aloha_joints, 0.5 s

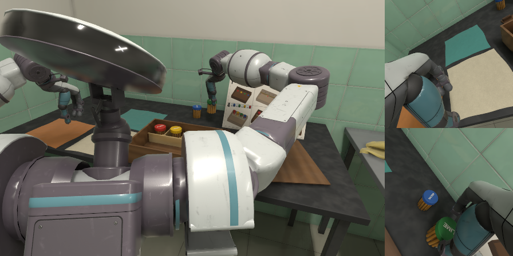R joints -31 132 72 80 80 -59 32, 959 -342 927, 1 -9 -100, 100 6 1, 30, tips 21 23 153, 22 91 155, 9 56 79. L joints 121 69 -60 124 75 -83 42, 681 277 957, 0 0 -100, -98 20 0, 48, tips 21 -24 153, 30 -92 154, 6 -92 154. Torso joints 225. Base. Camera -237 -115 1334, 90 -9 -43, -9 -100 3
[2.117, 1.200, -1.055, 2.169, 1.312, -1.446, 0.738, 0.40, 0.021, -0.024, 0.153, 0.030, -0.092, 0.154, 0.006, -0.092, 0.154, -0.540, 2.311, 1.263, 1.395, 1.400, -1.037, 0.556, 0.25, 0.021, 0.023, 0.153, 0.022, 0.091, 0.155, 0.009, 0.056, 0.079, 0.225, 0.000, 0.000, 0.000]

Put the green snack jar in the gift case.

[2.117, 1.200, -1.056, 2.169, 1.311, -1.445, 0.738, 0.40, 0.021, -0.023, 0.153, 0.030, -0.092, 0.154, 0.006, -0.092, 0.154, -0.466, 2.216, 1.287, 1.595, 1.496, -1.050, 0.405, 0.13, 0.022, 0.035, 0.151, 0.023, 0.079, 0.153, 0.009, 0.055, 0.079, 0.226, 0.000, 0.000, 0.000]
